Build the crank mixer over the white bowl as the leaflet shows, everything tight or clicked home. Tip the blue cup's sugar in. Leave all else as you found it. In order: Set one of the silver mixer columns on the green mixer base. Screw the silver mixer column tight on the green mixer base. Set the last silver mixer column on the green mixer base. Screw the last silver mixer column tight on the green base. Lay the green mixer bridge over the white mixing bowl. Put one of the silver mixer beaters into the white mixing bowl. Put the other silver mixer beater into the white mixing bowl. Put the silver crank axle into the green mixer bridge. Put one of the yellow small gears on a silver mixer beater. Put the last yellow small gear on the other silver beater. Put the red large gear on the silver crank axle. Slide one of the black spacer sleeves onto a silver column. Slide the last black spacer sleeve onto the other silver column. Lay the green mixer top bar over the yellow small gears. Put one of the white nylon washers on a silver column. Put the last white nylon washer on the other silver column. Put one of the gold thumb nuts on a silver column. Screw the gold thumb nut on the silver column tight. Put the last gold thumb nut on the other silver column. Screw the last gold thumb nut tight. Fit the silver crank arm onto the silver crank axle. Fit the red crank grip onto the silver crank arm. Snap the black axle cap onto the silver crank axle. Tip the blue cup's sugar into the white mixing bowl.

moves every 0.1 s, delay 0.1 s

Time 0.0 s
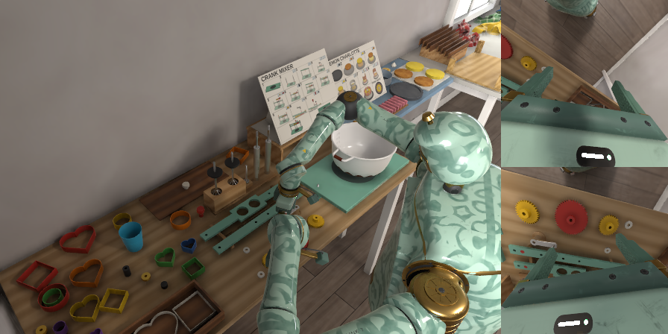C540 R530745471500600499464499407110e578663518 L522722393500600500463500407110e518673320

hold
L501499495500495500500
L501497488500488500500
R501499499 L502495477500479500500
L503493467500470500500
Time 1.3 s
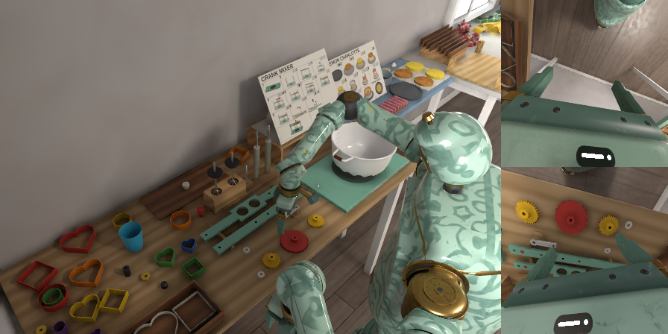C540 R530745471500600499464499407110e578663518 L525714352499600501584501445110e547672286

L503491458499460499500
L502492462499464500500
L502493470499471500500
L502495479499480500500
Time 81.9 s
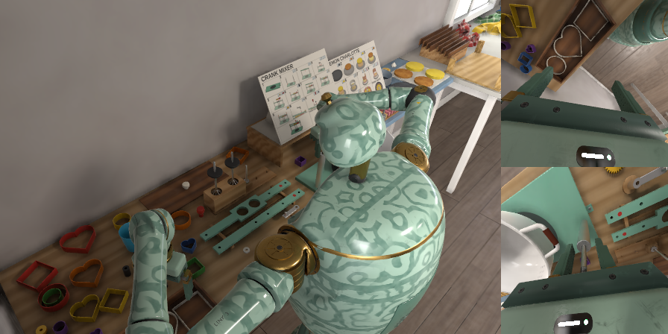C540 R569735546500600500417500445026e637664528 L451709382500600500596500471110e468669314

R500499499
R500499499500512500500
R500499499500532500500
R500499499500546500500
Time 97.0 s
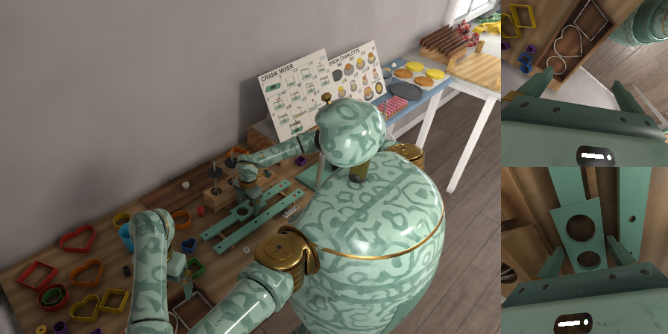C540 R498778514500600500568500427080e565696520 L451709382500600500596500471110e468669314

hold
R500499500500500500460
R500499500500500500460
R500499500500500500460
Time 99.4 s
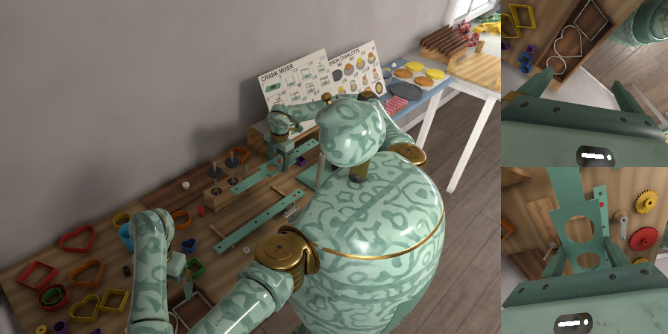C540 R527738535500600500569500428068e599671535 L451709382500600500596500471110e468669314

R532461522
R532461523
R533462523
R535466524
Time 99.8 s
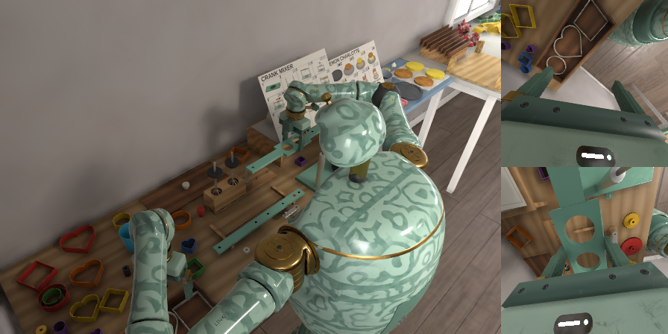C540 R541721545500600500569500428068e612663534 L451709382500600500596500471110e468669314

R537471526
R540481528
R543490530500501500500
R544494532
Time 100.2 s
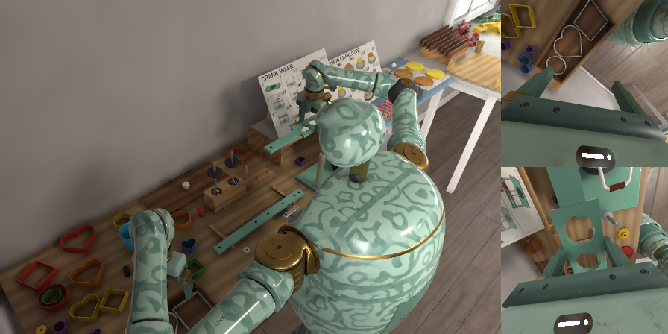C540 R555710555500600500569500428068e625659532 L451709382500600500596500471110e468669314

R544495532500501500500
R544495532
R544495532
R544495531e511497494
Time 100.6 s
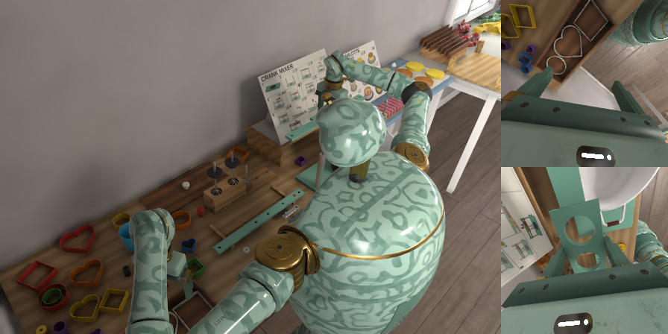C540 R577708571500600500569500427068e634660529 L451709382500600500596500471110e468669314

R544494531
R544494532
R544495532501501500500
R541495530
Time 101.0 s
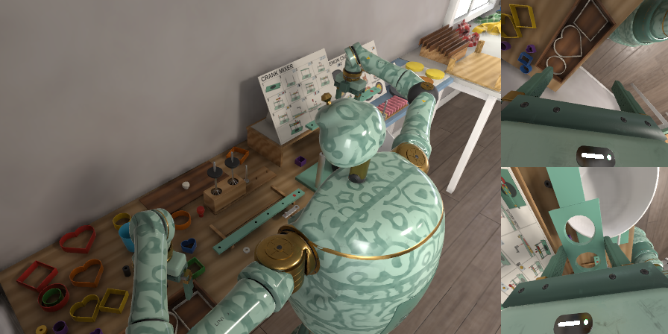C540 R596707585500600499569500427068e637660527 L451709382500600500596500471110e468669314

R536495526
R526495519
R517496512
R508497506
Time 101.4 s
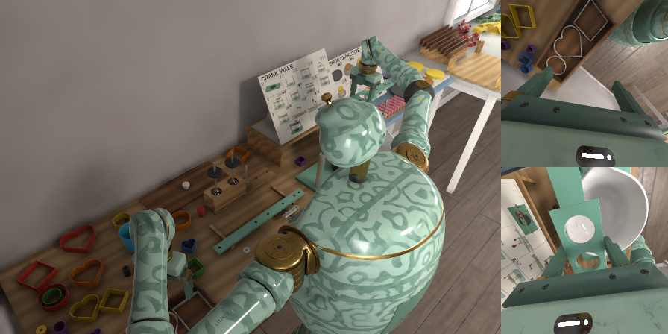C540 R610706596499600499568500427068e634659529 L451709382500600500596500471110e468669314

R503498502
hold
R500498499
hold
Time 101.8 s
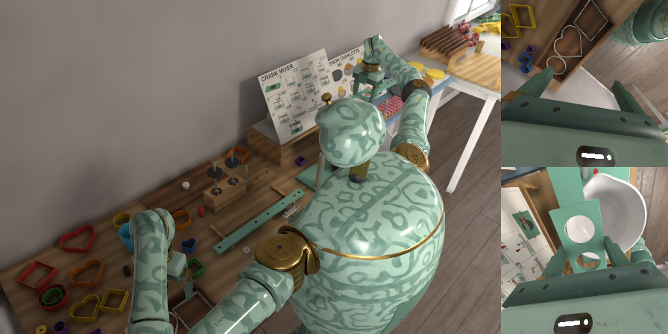C540 R613705598500600500568500427068e633659529 L451709382500600500596500471110e468669314

hold
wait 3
R498500493
R495503486
R493506478
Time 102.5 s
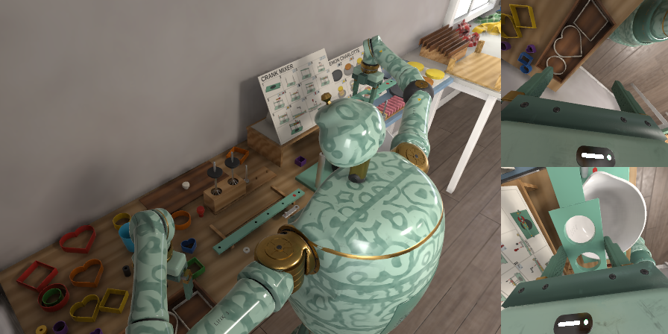C540 R613706597500600500568500427068e634659528 L451709382500600500596500471110e468669314

R492509472
R491509471499499500500
R491509473
R493509480
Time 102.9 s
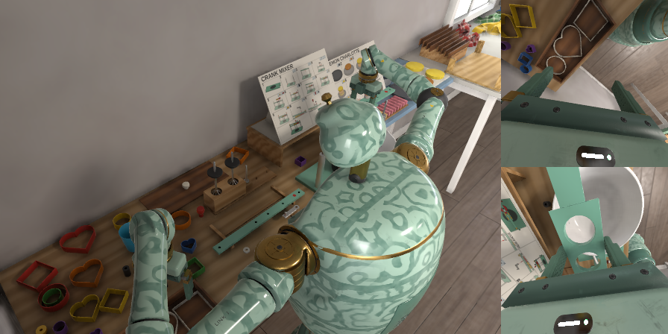C540 R609710585501600501569500427068e645663524 L451709382500600500596500471110e468669314

R496508488
R498508494
R500507498
R500503499
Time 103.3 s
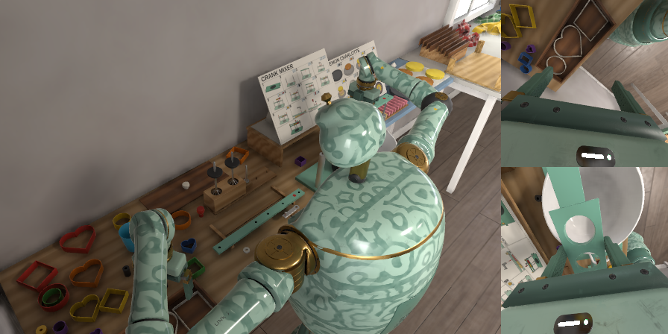C540 R607715581501600500569500427068e648666522 L451709382500600500596500471110e468669314

hold
hold
hold
R500501500
R500504500
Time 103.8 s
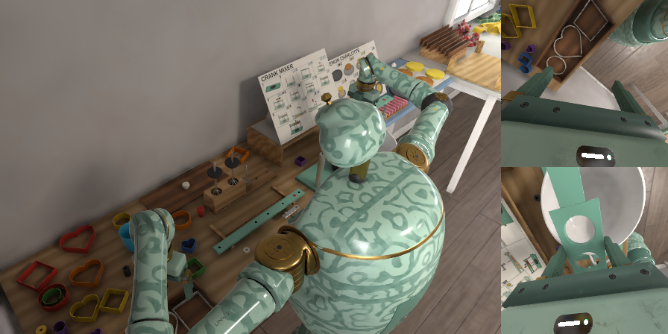C540 R607715581500600500569500427068e649666522 L451709382500600500596500471110e468669314

R500505500
R500504500
R501502499501500499500
hold
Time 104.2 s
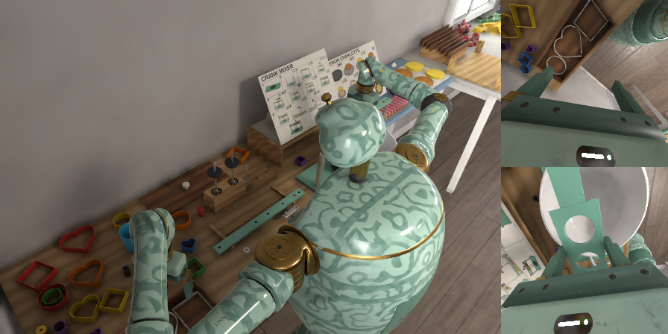C540 R607718581501600500569500427068e649667522 L451709382500600500596500471110e468669314

R500497499500500500500
hold
R500499499
R500503499
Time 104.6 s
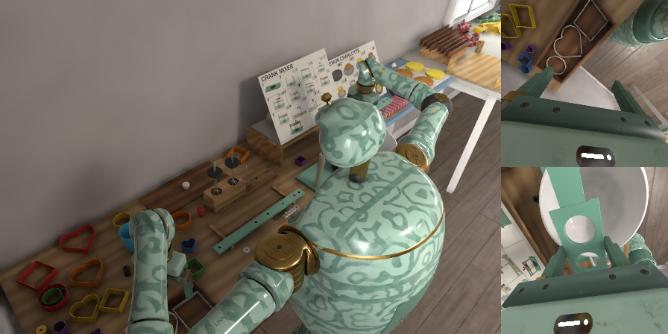C540 R608718581501600501568500427068e649667522 L451709382500600500596500471110e468669314

R500507500
R501506500
R502503501
R501501501
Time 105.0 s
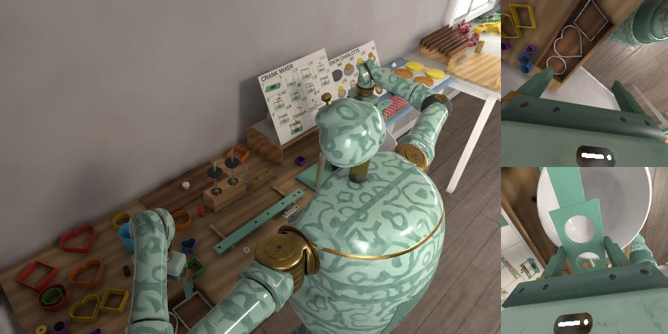C540 R608721581501600500568500427068e649668522 L451709382500600500596500471110e468669314

R499500501
R497500500
R497500498
R499500496
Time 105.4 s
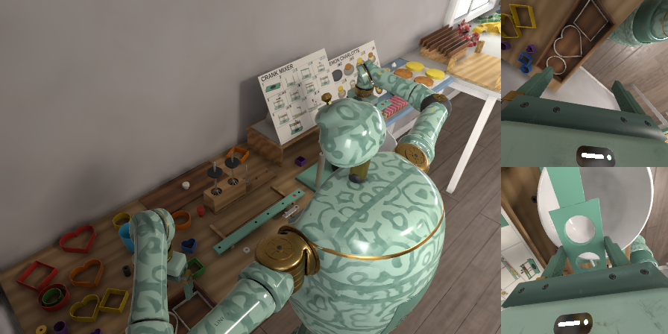C540 R607722581501600501568500427068e648668522 L451709382500600500596500471110e468669314

R501499496
R503499497
R503499499
R502499501
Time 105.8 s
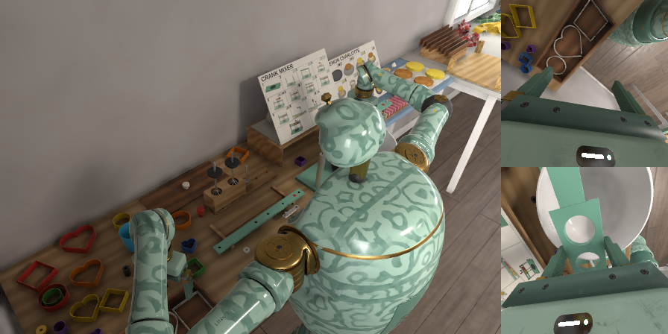C540 R607722581502600502568500427068e649668522 L451709382500600500596500471110e468669314

R501499502
R500501500
R499503499
hold
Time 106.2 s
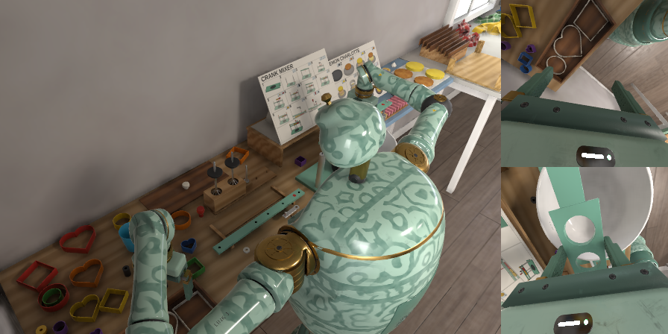C540 R608722581502600501568500427068e649668522 L451709382500600500596500471110e468669314

hold
R500498499
hold
hold
hold
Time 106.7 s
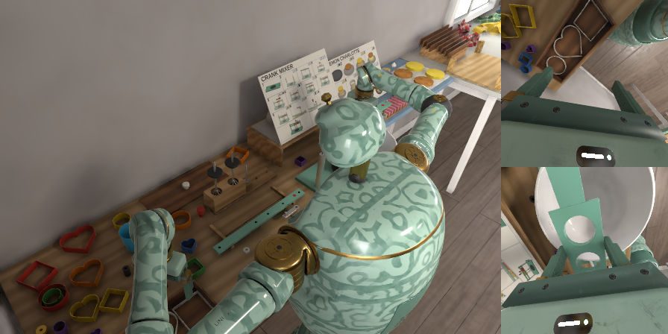C540 R608723581501600500568500427068e649668522 L451709382500600500596500471110e468669314

R500499499
hold
R501499500
R502498501
R501498501499500501500
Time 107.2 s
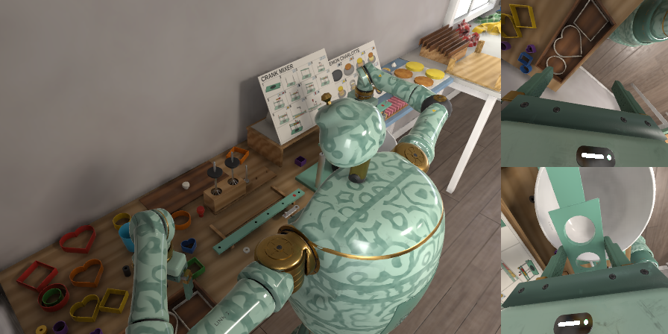C540 R608724581501600500568500427068e649668522 L451709382500600500596500471110e468669314

R499498502
R498498501
R498498500
R498498498
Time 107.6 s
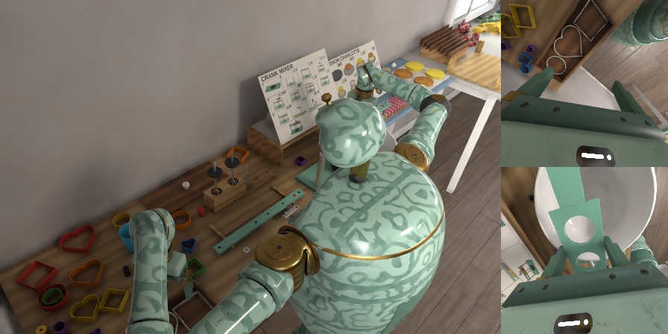C540 R607724581500600499568499427068e648668522 L451709382500600500596500471110e468669314

R498498497
R500498497500500501500
R501498497499500501500
R501498497
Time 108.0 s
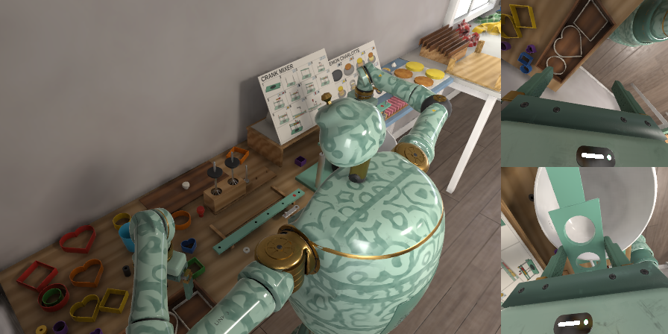C540 R607724581500600500568500427068e649668522 L451709383500600500596500471110e468669314

R502498498
hold
R503498499499500501500
R503498501
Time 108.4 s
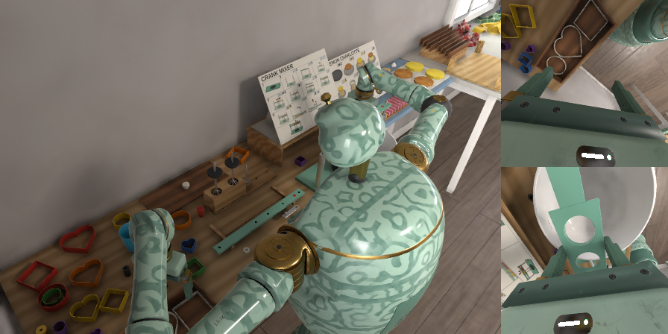C540 R607724581500600499568500427068e649669522 L451709382500600500596500471110e468669314

R502498501
R500498500
R499498499
R499499499
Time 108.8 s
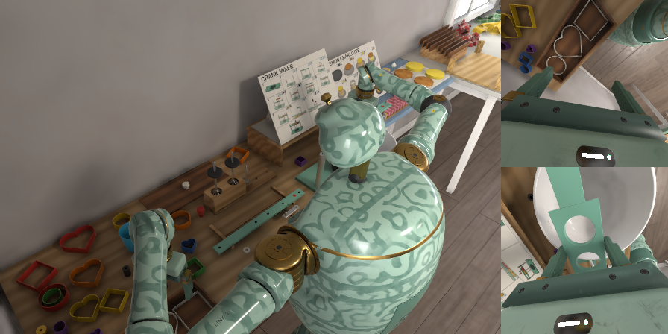C540 R608724581499600498568500427068e649668522 L451709382500600500596500471110e468669314

R500500499
R500500499
hold
hold
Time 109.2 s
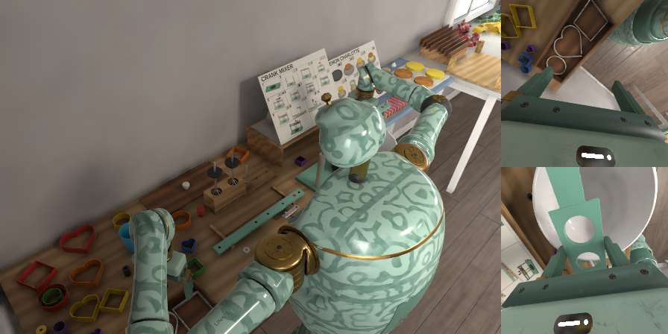C540 R608724581499600498568500427068e649669522 L451709382500600500596500471110e468669314

hold
R500506499
R500515500
R500519500
R500518500
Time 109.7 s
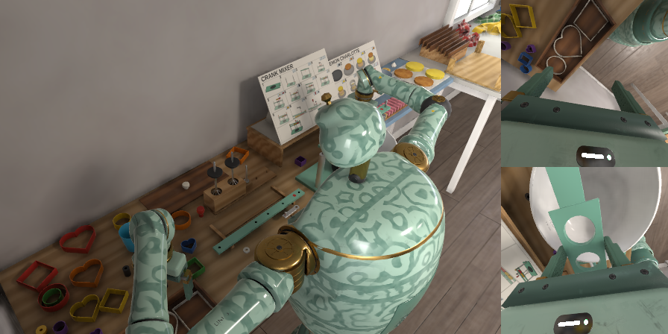C540 R608728581499600498568499427068e649669522 L451709382500600500596500471110e468669314

R500513499
R500508499
R500503499
hold
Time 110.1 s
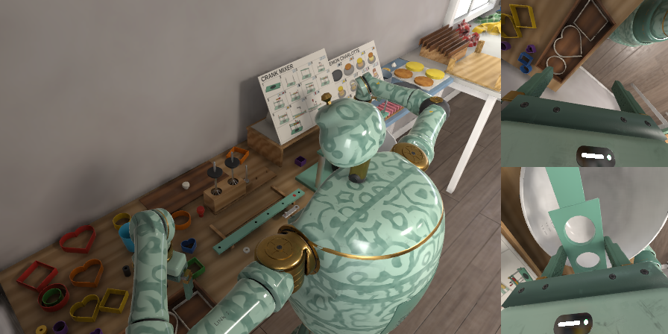C540 R608735581499600499568500427068e648671522 L451709382500600500596500471110e468669314

hold
R500499500
R500499500500500501512
hold
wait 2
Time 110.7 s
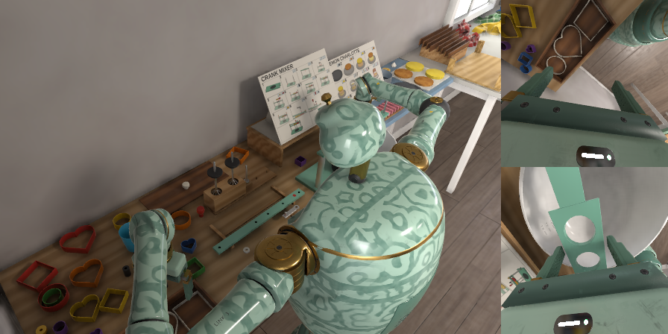C540 R607735581498600499568500427080e648671522 L451709382500600500596500471110e468669314

R501498499
R500490499
R497482498500500500493
R484480494e495491503 Le500500501
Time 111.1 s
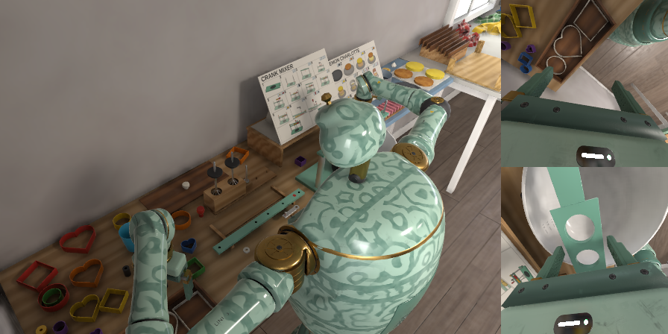C540 R607732581498600499568500427080e649671522 L451709382500600500596500471110e468669314

R468482488499501499485
R456488484
R451495482500501500491
R450497482500501500500
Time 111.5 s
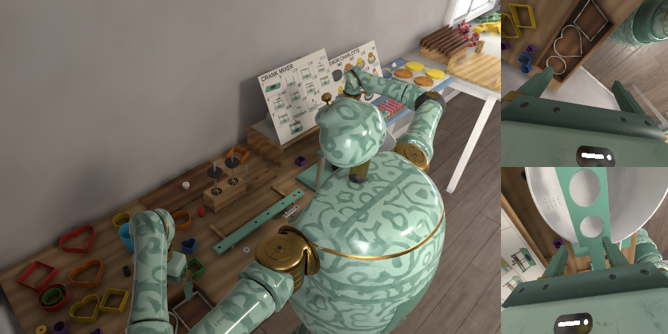C540 R592726575499600498568499426056e644667525 L451709382500600500596500471110e468669314

R450497482500501500491
R449497481500501500500
R449496481500501500491e468492511
R450496482e466492511
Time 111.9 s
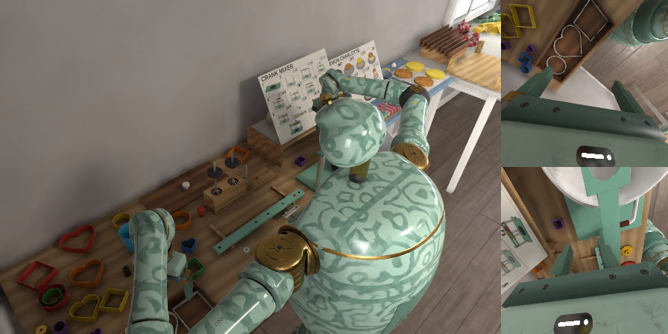C540 R569725567499600498566499425038e633664530 L451709382500600500596500471110e468669314

R449497482501501500494e463493509
R449497482e461495507
R449496482e459496505
R450496482500501501500e458497503
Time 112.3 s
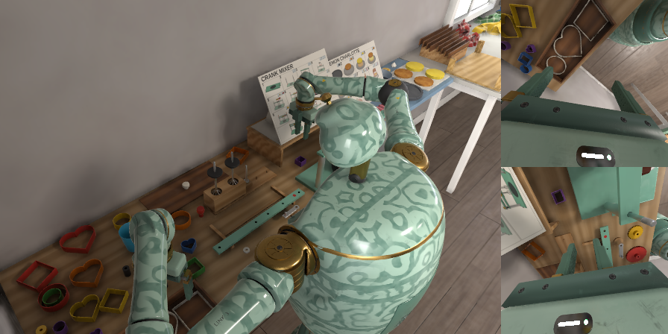C540 R549723560500600499566500424032e616661534 L451709382500600500596500471110e468669314

R449496482
R449497482500501500500
R449497482
R449496482501501501500
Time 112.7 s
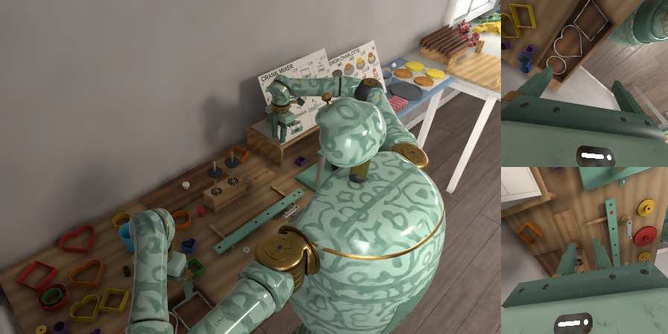C540 R524722550500600499564499423032e596660534 L451709382500600500596500471110e468669314

R449496482
R449496482501501500500
R450496482501501500500
R453496483
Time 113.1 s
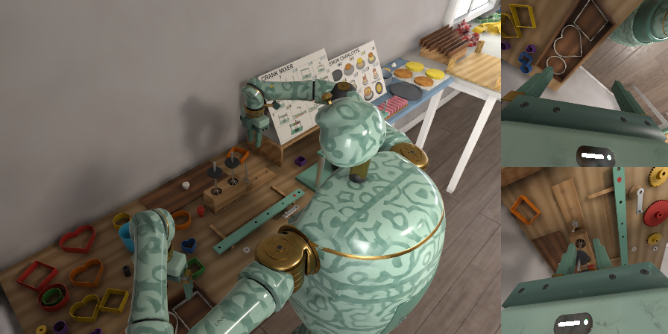C540 R501721542501600499563499422032e574660527 L451709382500600500596500471110e468669314

R458497486501501501500
R469497490
R481498494
R491499498
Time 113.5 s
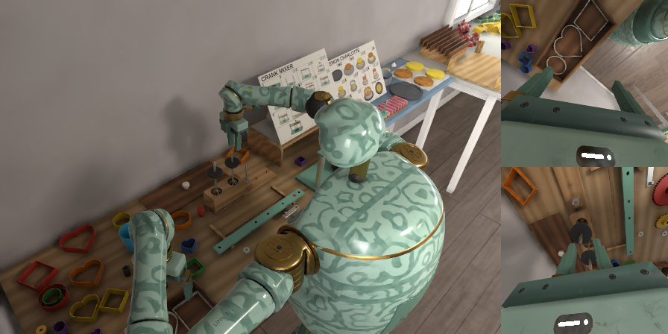C540 R485720536500600500562499422032e555662515 L451709382500600500596500471110e468669314

hold
hold
R501499501
hold
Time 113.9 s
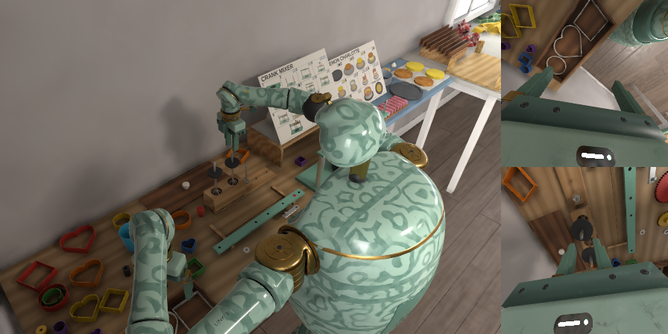C540 R483720535500600500562500422032e552662513 L451709382500600500596500471110e468669314

hold
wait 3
R500507503
R500516506
R500525505
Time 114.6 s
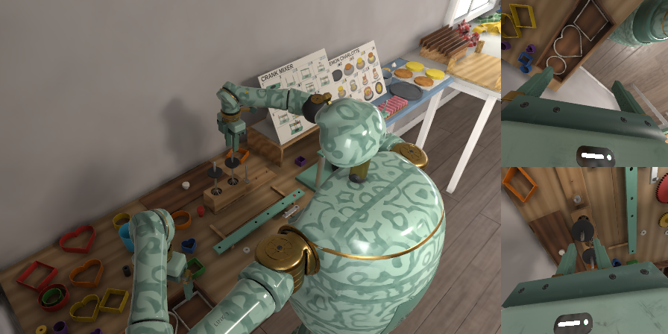C540 R483722536500600500562500422032e552663513 L451709382500600500596500471110e468669314

R500530502
R500526500
R500519499
R500514499
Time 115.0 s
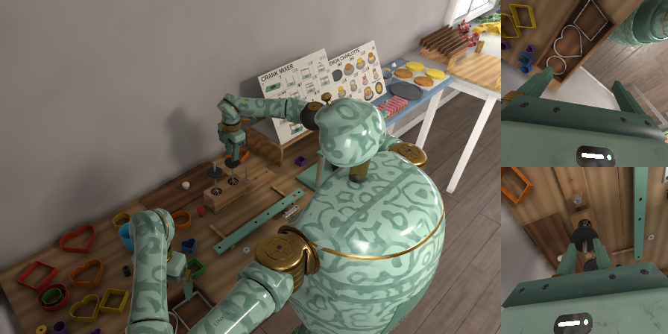C540 R483734537500600500562500422032e551670513 L451709382500600500596500471110e468669314

R500511500
R500506500
hold
hold
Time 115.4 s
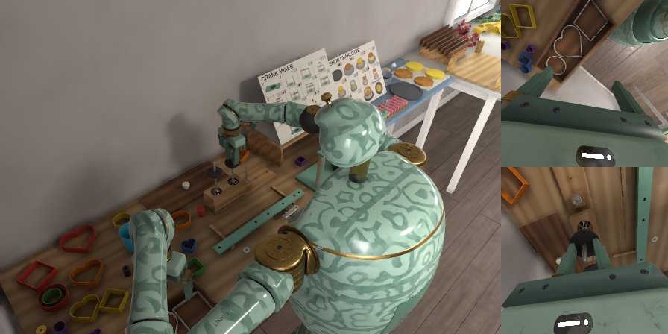C540 R483738537500600500562500422032e550673513 L451709382500600500596500471110e468669314

R501499500500500500468
hold
hold
hold
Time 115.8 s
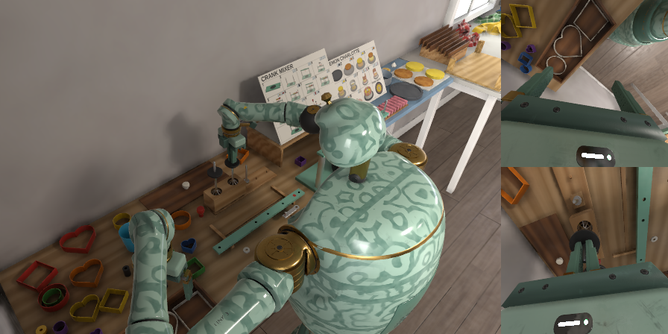C540 R483738537500600500562500422007e550673513 L451709382500600500596500471110e468669314

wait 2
R500490500
R500480500
R501472499
R501467499
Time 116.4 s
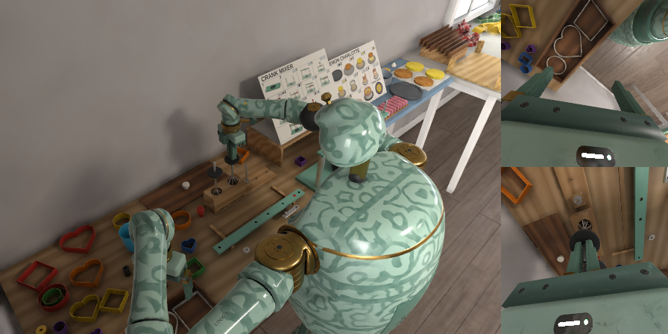C540 R483732537500600500562500422007e551670513 L451709382500600500596500471110e468669314

R501465500
R501465500
R503464500
R508464502
